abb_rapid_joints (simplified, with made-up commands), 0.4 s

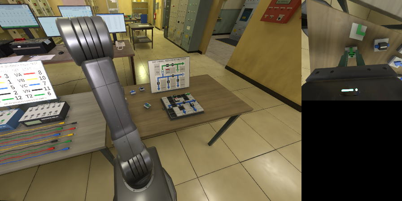R joints -15 31 109 0 40 -96, 436 32 867, 0 -1 -100, 93 36 0, 23. Torso joints 422. Base. Head -16 43. Camera -89 -23 1469, 70 -20 -69, -28 -96 0
MoveAbsJ [-14.9,30.8,109.1,-0.4,40.2,-95.8], v10, fine, tool0;
g_MoveTo 23.3;
Set_torso [422.5];
Set_base [0.0,0.0,0.0];
Set_head [-16.2,43.4];

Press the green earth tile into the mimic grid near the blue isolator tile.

MoveAbsJ [-14.6,31.0,109.0,-0.2,40.0,-96.2], v10, fine, tool0;
Set_base [0.2,0.0,0.0];
